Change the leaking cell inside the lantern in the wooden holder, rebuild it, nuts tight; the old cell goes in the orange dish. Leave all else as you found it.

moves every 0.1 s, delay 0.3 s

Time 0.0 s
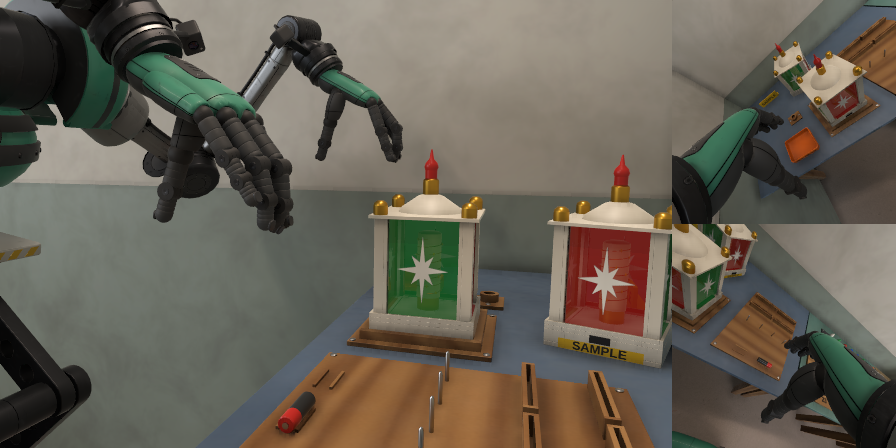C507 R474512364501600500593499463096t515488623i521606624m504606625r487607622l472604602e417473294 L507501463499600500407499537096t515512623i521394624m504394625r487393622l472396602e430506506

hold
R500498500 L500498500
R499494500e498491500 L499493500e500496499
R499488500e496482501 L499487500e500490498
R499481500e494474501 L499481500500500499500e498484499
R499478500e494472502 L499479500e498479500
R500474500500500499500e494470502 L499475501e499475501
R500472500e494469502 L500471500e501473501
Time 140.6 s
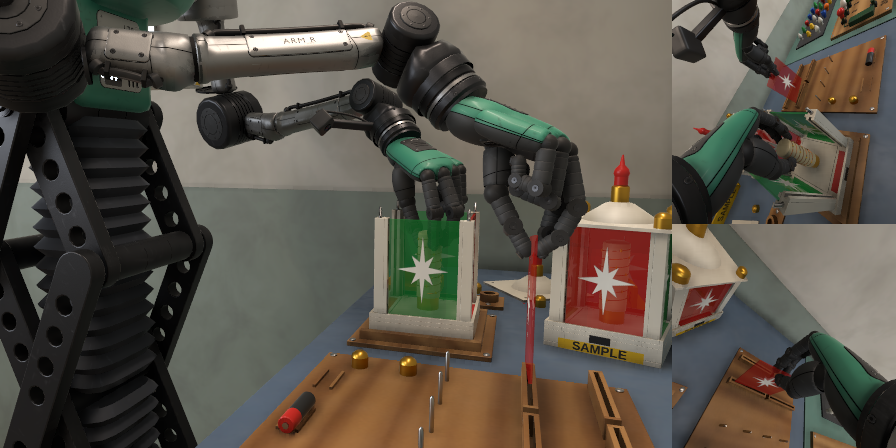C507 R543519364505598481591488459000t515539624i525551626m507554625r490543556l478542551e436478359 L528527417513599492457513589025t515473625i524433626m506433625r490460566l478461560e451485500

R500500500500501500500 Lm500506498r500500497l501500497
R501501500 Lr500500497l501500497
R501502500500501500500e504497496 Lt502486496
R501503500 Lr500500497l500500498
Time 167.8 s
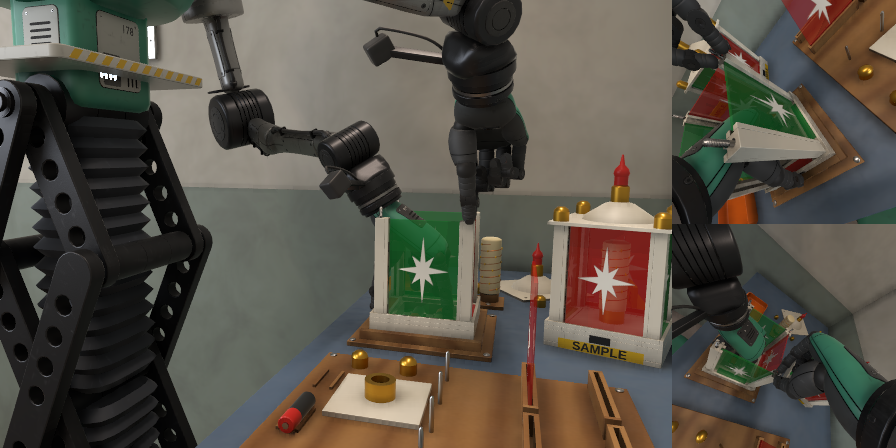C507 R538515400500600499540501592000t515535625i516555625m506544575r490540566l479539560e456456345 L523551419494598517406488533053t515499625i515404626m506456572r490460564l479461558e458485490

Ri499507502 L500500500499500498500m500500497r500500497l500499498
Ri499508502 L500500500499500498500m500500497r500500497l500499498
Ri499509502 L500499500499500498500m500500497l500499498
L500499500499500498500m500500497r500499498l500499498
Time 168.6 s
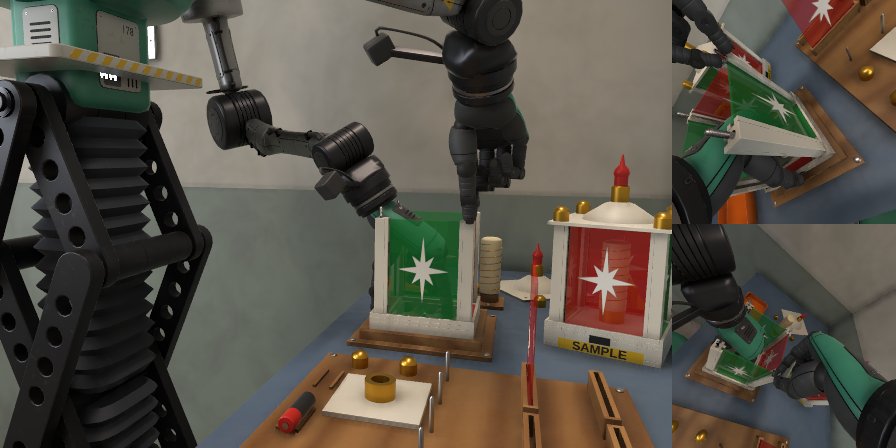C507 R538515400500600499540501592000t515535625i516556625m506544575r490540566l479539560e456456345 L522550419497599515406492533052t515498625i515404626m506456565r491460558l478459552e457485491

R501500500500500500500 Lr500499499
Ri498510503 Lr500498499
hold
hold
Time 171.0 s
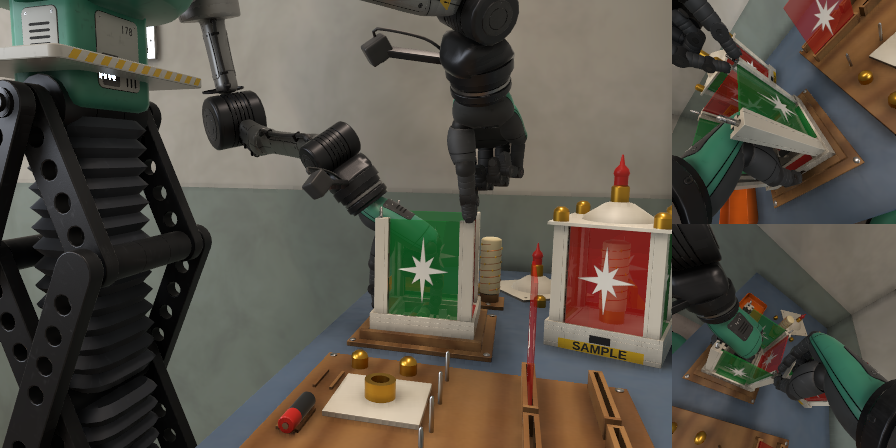C507 R538515400501600499540500592000t515535624i516556625m506544575r490540566l479539560e456456345 L522548419504599513406499533041t514495626i515422628m506455563r490457556l478458551e455485493

R500510497i500502500 L503504500501500502500t501486500i502508500
R500511496i499503501 L503506500501500503500t500500501i500496503
Ri499504501 Lt500500501i500496502
Ri499505501 Lt500500501i500498501
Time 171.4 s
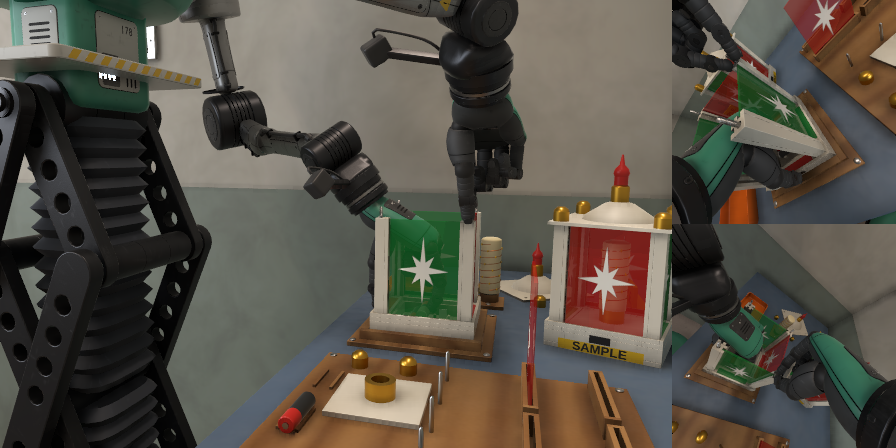C507 R538516400500600499540501592000t515536624i517554624m506544575r490540566l479539560e455456345 L522549419504599513406499533041t515495625i514424625m506455563r490457556l478458551e455485493

Ri499505501 L502498500501500503500t500500501i500498500
Ri499506502 L501492500501500504500t500504500i501496499m500501502r500501501l500501501
Rt500503499i499502501m500500499 L501489500501500504500t501512498i501491498m500501506r500500503l500502504
Rt501509498i501496499m500500497r500500498l500500498 L500489500502500504500i501484497m500502507r500501504l500501503
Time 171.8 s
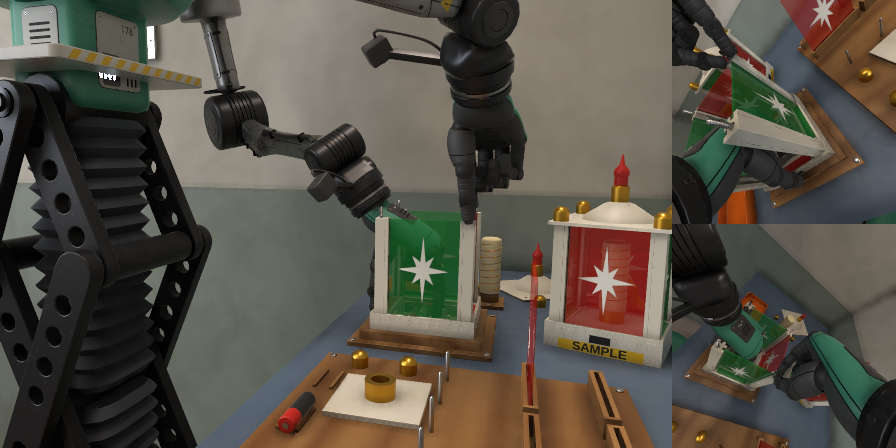C507 R538516400500600499540501592000t515536624i516555624m506544575r490540566l479539560e456456345 L522550419501599514406497533047t514499625i515419628m506455563r490457556l478458551e455485492

Rt501514495i502491496r500500497 L500489500502500504500t501508498i500482498m500501507r500502507l501501505
Ri502490496m500500497r500500497l501500497 L500490499501500504500t500497500i500498500m500500507r500502507l501501505
Rt501512496i501491497m500500497r500500497 L502494499500499501500t500490501i500513500
Rt501513496m500500497r500500497l501501498 L503498499t500486501i500513500
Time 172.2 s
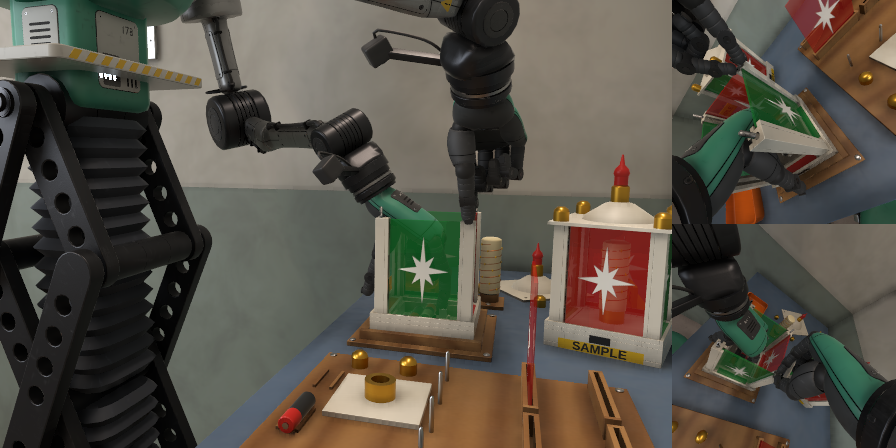C507 R538516400500600499540501592000t515537624i517554624m506544573r490540565l479539559e456456345 L522545419496599516406491533063t515509624i515406625m506457569r490458560l478460554e457485492

Rt501514495i501489496m500500497r500500497l501500498 L503501499500500498500t500488500i500509499l500500501
Rt501513495i502490496m500500497r500500497l500500498 L504501499500500498500t500490500i500509500
Rt500511496i501492497m500500497l500500498 L504502499499500498500t500490499i500512500
Rt500510497i501494498m500500497r500501497l500500498 L504501498499500498500t500490500i500512500
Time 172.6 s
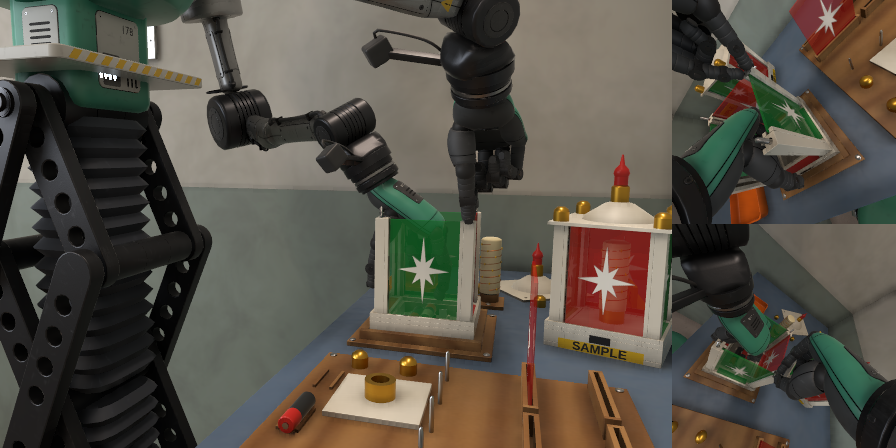C507 R538516400500600499540501592000t516537624i517554624m506544569r490540561l479540556e456456345 L522543419495599516406489532048t515498625i515414625m506457575r490460566l479461559e457485491

Rm500500497l500501498 L504501499499500498500t500490500i500512500
Rt501510497m500500497l500501498 L504501499500500498500t500490500i500512500
Rt501509497i501495498r500501499 L504502499500500497500t500491500i500512500
Rm500501498l500501499 L504501498499500497500t500490500i500506500
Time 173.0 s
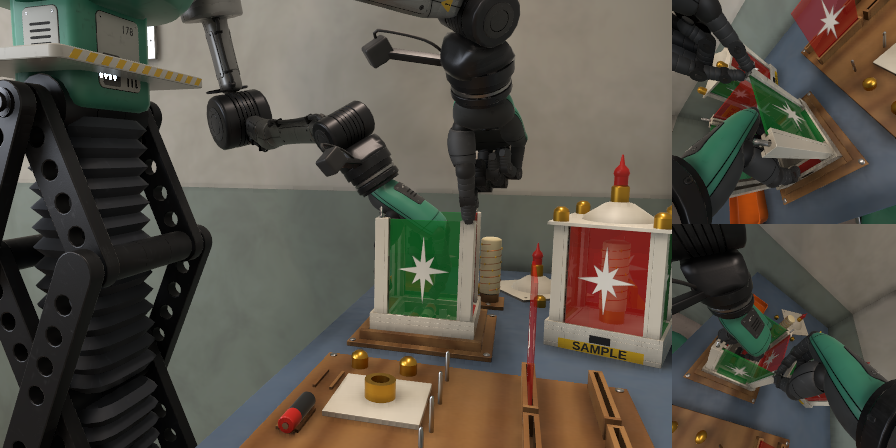C507 R538516400500600499540501592000t516537624i517554624m506544566r490540558l479540553e456456345 L523543418498599515406493533029t515486624i515427625m506457575r490460566l479461560e457485492

Rt500508498r499501499l500501499 L503501498499500498500t500489500i501506500
Rt500510497i501494498r499501499 L503501499499500498500t499488500i500503500
Rt500512496i501491497 L503501499499500498500t500497499i501507499m500500499
Rr500501499 L504502499499500498500t501487495i502516494m500500497r500500498l500500498
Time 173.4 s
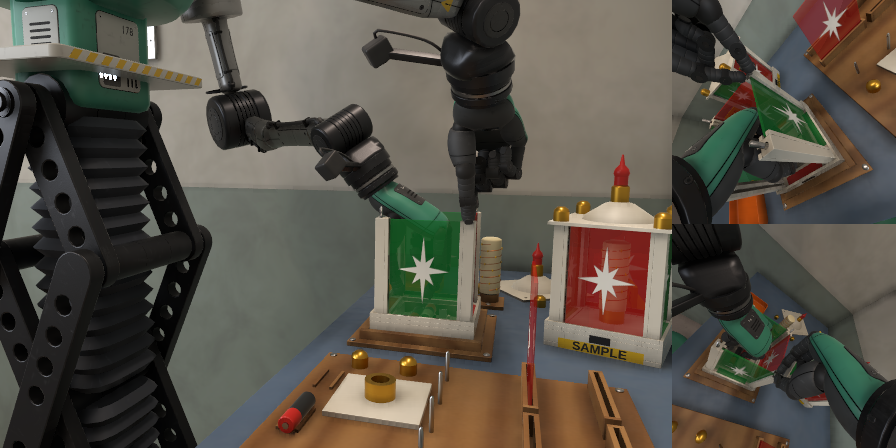C507 R538516400500600499540501592000t516537624i517554624m506545563r490542557l478541552e456456345 L524544418502599514405497532012t515474625i516439626m506457575r490460566l479461560e457485492

Ri501492497 L504502499500500498500t500499500i500501500m500500499r500500501l501500500
Rt501511496 L504501499500500498500t501491498i501505498m500500499r500500499l501500499
Ri501493498 L503501498499500498500t501491498i501505498m500500497r500500497l501500497
Rt500510497 L503501499499500498500t500502501i499494501m500500501r500500501l500500501
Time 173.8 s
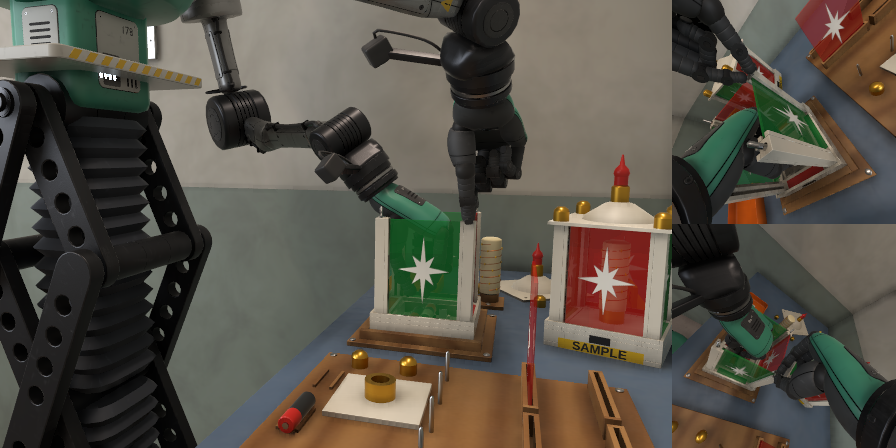C507 R538516400500600499540501592000t516537624i516554624m506545562r490542556l478542551e456456345 L525544418504599513405500532000t515463622i517450623m506457573r490460565l478461559e456485492

L503502499499500498500i499493502r500500502
L504501499499500497500r500500502l500500502
Rt501509497i501494498 L504501499m500500501
Rt501508498i501496499 L504501499500500498500
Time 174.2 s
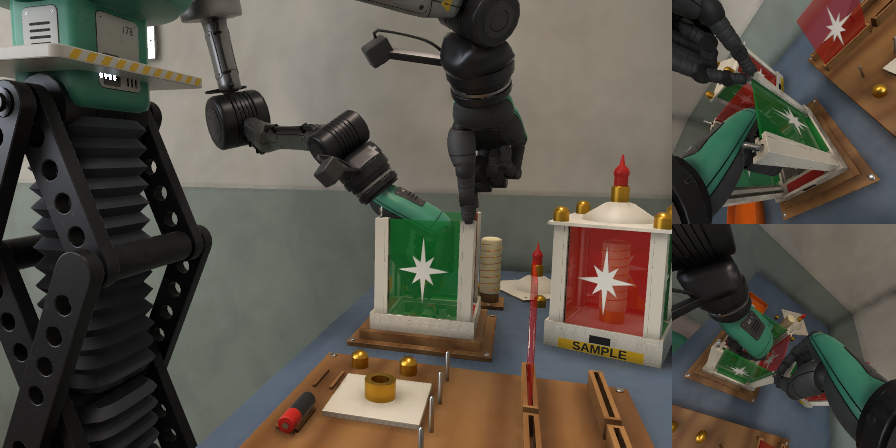C507 R538516400500600499540501592000t516537624i516554624m506545562r490543556l478542551e456456345 L526544417508599512405503533000t515462623i517446624m506457572r490460565l479461558e456485492

Rt500506498i500497499 L504501499500500498500
Ri500498499m500500501 L504501498499500497500
Rt500505499i500499500r500500501l501500501 L504502498
Rt500506498m500499502 L504502499499500498500
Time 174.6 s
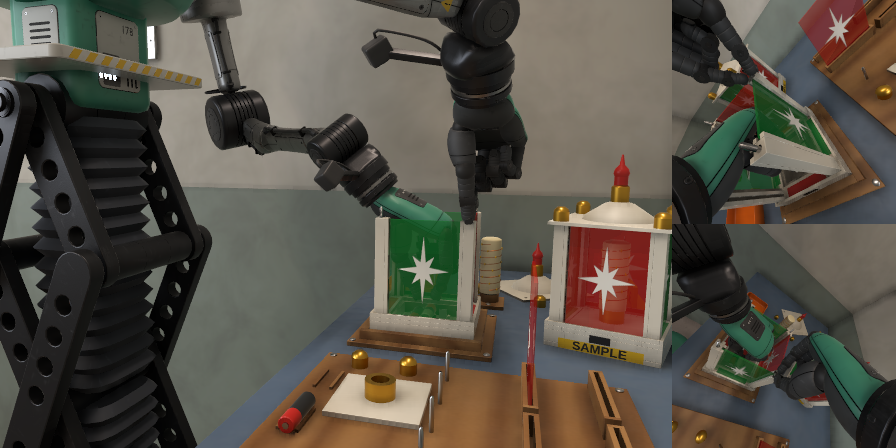C507 R538516400500600499540501592000t516537624i517554624m506545562r490543556l478542551e456456345 L528545417511599511406507532000t515464624i516443625m506457574r490460566l479461559e456485492

Rt501509497i501494498 L504501499499500498500
Rm500499500 L503501499499500498500
Ri500495499m500501499l500500499 L504501499499500498500
Rt500509497r500501499 L504501499500500497500
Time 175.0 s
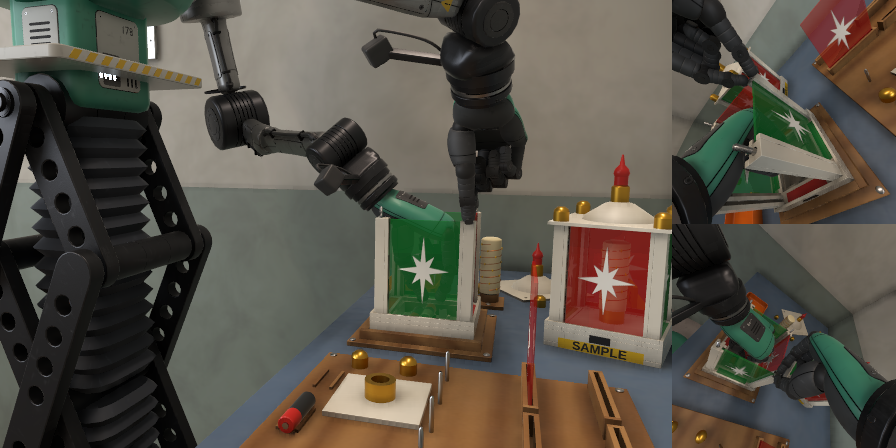C507 R538516400500600499540501592000t516537624i517554624m507545564r490543557l479542552e456456345 L529545416514598510406510532000t515464624i516443625m506457574r490460566l479461559e456485492

Rt500510497i501494498 L504501499500500497500
Rt500509497i501495498 L503502498499500498500
Rt500506498i500497499 L503505499
Ri500498499l500500501 L502507499
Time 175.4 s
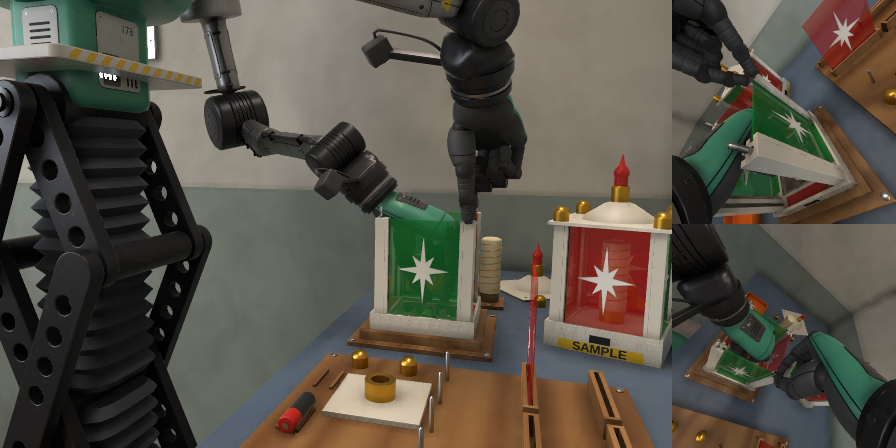C507 R538516400500600499540501592000t516537624i516554624m507545563r490543556l478542551e456456345 L530545416518598509406514532000t515464624i516443625m506457574r490460566l479461559e456485492

Rt500507498i500497499r500499500 L502508499
Rt500508498 L501509500
Rt501511497i501493498 L501510501
Rt501512496i502492497l500500499 L501510501t501507502i499496500
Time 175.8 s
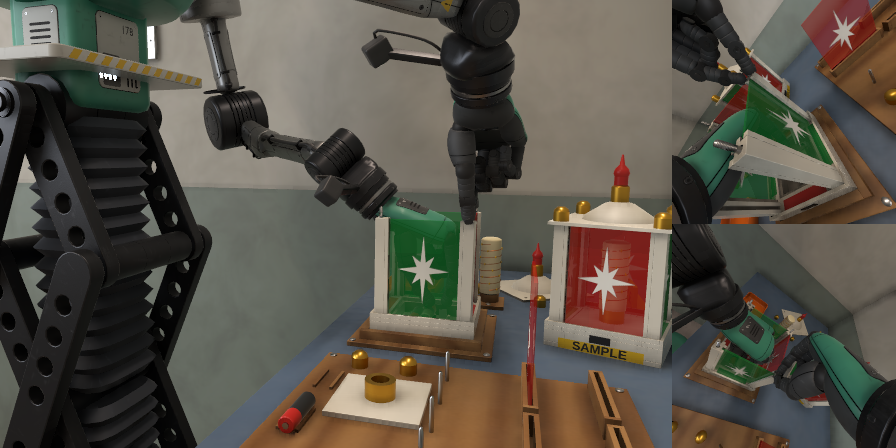C507 R538516400500600499540501592000t516537624i517554624m507545563r490543556l478542551e456456345 L531546416519598508407516532000t515464624i516443625m506457574r490460566l479461559e455485492

Rt501511496i501492497r500501500 Lt500511502
Rt501510497i501494498 L499507501t500514503
Rt500509497 L499508501t501516503
L498510501t501518504
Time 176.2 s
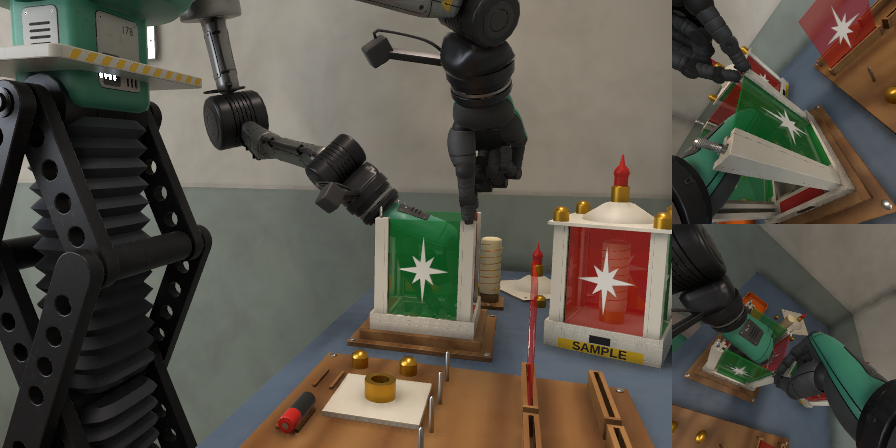C507 R538516400500600499540501592000t516537624i517554624m507545563r490542556l478542551e456456345 L531548415520598508407516532000t515458622i516441625m506457574r490460566l479461559e455485491

Ri501495498 L498512502t501519504
L498513502t501521504
L497514503t501524505
Rt501510497i501493498 L497513503t500515505i500502500
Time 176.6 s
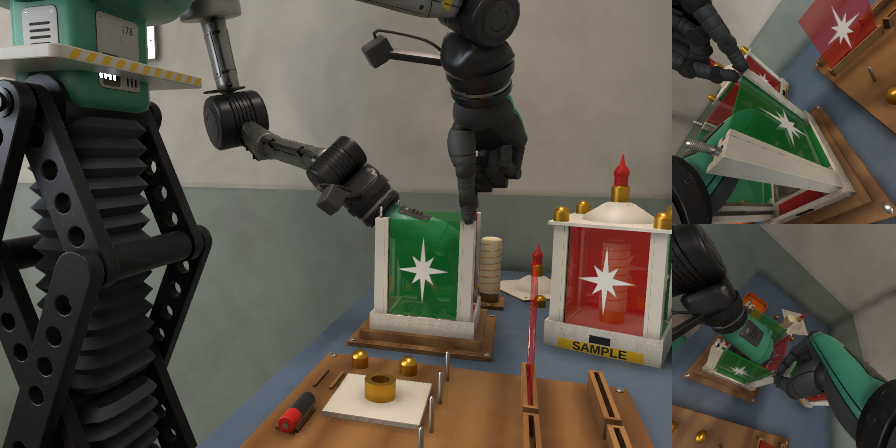C507 R538516400500600499540501592000t516537624i517554624m507545563r490543556l478542551e456456345 L532549415520598507407517532000t515459621i515439625m506457574r490460566l479461559e456485490

Rt501513496i501490497 Lt499508504i500504500
Rt500514495i501489496 Lt499506503
Rt500513495i501490496 Lt499506503i500504500
Rt500511496i501493497 Lt500506504i501505500
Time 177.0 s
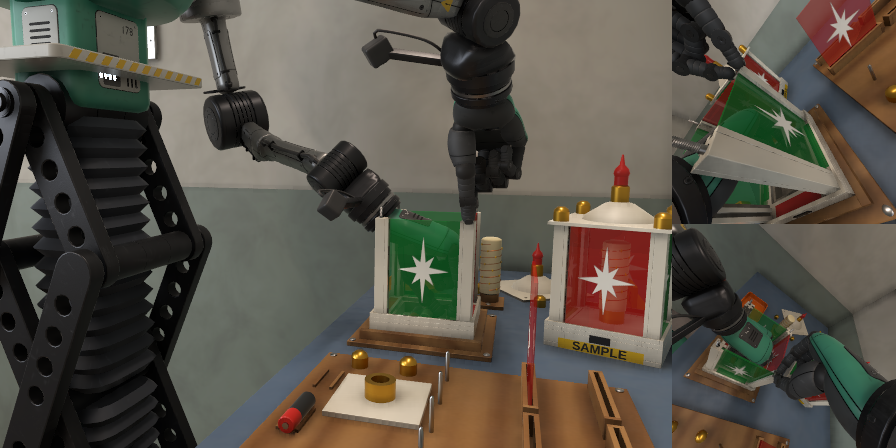C507 R538516400500600499540501592000t516538624i517555624m507545563r490543556l478542551e456456345 L532550415520598507407517532000t516456621i516440625m506457573r490460566l479461559e456486490

Rt500509497i501494498 Lt500506504i501506500
Lt500505503i501508499
Rt500510497i501493498 Lt500503501i501510497
L498505502t501492497i503521492m500500498r500500498l500499498
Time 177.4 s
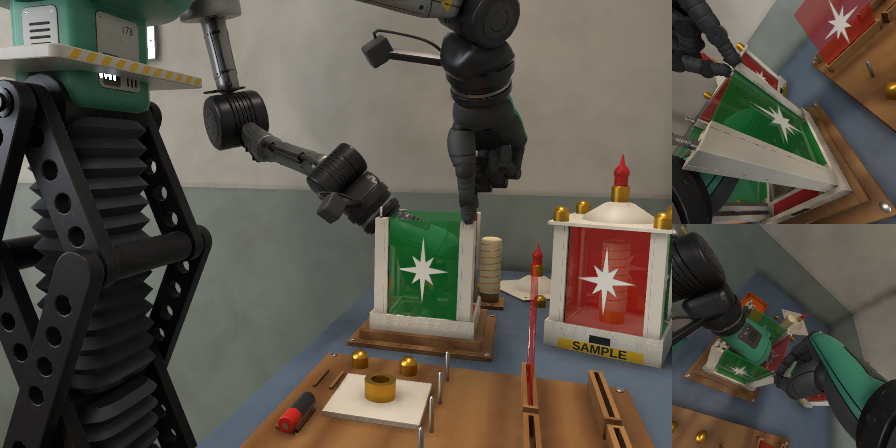C507 R538516400500600499540501592000t516538624i517554624m507545563r490543556l478542551e456456345 L531551415520598507407516532000t515452622i516441627m506457574r490460566l479461559e456486490

L498504502t502482490i506531485m500500497r500500497l501500497
Ri501494498 Lt503479488i507533483m500500497r500500497l501500497
Rt500509497i501495498 L498503501t502488493i505525490m500500497r500500497l501499497
Rt500508498 L499502501t501497498i503515495m500500497r500500497l501500498
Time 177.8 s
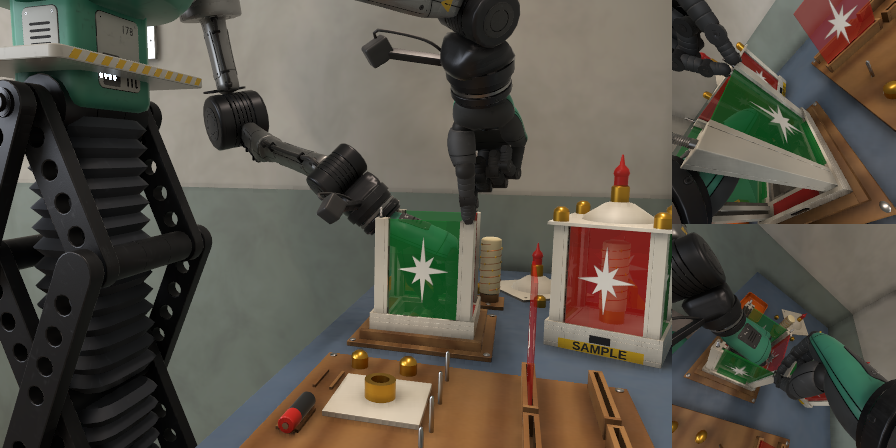C507 R538516400500600499540501592000t516537624i517554624m507545563r490543556l478542551e456456345 L531551415519598508407516532000t515451622i516443627m506457573r490460565l479461558e456486490

Rt500507498i500496499 L499501501t500506501i502506499m500500497r500500497l500500498
Rt500509497i500494499 L499501502m500500497r500500497l500500498
Ri501494498 L498500502t500505500m500500497r500499498
Ri501495498 L499500501t501493496i502517494m500499499l500499500
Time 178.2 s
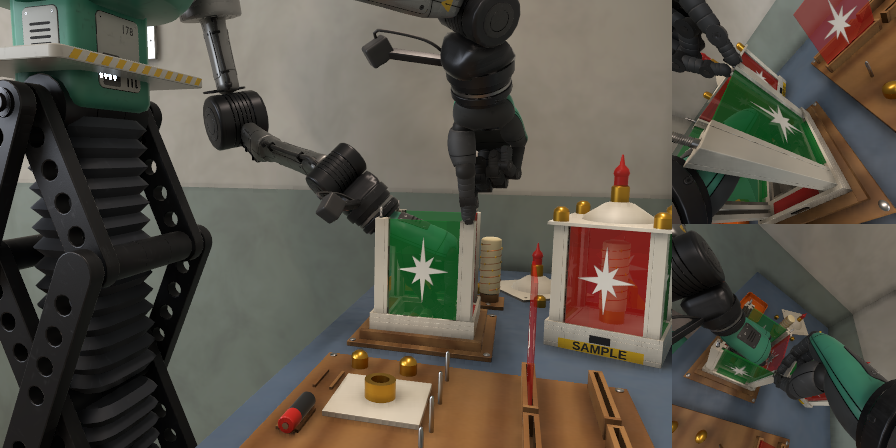C507 R538516400500600499540501592000t516537624i517554624m507545563r490543556l478542551e456456345 L531551415519598508407516532000t515452621i516444627m506456569r490460561l479460555e456486490

Rt500506498i500497499 L500499501t503481489i505527486m500499499r499498500l500499500
Ri500498499l501500501 L500497501t503478488i505528484m500499498r499499498l500499499
Rt500508498i500495499 L500494501t502486492i504518491m500500497r500499497l500499498
Rt500510497i501494498 L501494500t502496497i503509497m500500497
